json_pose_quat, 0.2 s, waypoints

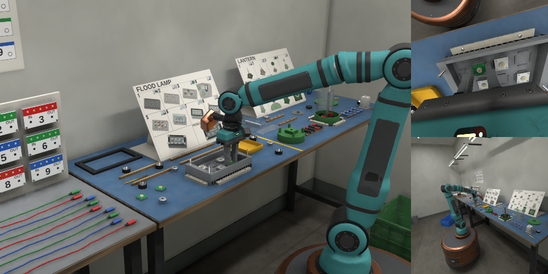R 459 162 40, 0 0 -100, 4 100 0, 27. Base. Camera -509 1401 730, 62 -70 -36, -75 -66 1
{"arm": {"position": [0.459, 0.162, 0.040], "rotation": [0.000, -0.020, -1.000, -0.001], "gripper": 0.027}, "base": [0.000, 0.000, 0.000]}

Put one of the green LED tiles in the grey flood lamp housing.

{"arm": {"position": [0.459, 0.162, 0.035], "gripper": 0.000}}
